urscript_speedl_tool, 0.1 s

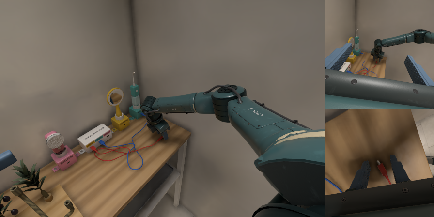R -1 564 544, 23 96 18, 63 0 -78, 42. L -279 194 170, 53 7 84, 84 4 -53, 110. Base. Head -32 37. Camera 587, 0 60 80, 100 0 0

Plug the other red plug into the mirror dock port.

speedl(in_tool([-0.001, 0.003, -0.028, 0.02, 0.68, 0.01]), a=5) # right
rq_move(157) # right
speedl(in_tool([0.000, 0.000, 0.000, 0.00, 0.00, 0.00]), a=5) # left
rq_move(0) # left
set_base([0.000, 0.000, 0.00])
set_head([0.00, 0.00])
